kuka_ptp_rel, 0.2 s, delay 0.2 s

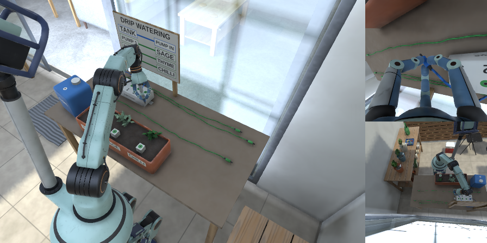R joints -28 47 56 -18 92 -13, 500 204 896, -23 -37 -90, 66 61 -43, 10, tips 0 -14 146, 12 4 144, -12 4 145. Torso joints 192. Base. Camera -181 -505 1855, 53 35 -77, 55 -83 0

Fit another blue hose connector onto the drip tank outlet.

PTP_REL {A1 -6.66, A2 -1.58, A3 1.52, A4 -4.23, A5 -0.68, A6 14.75}
GRIP(0.1)
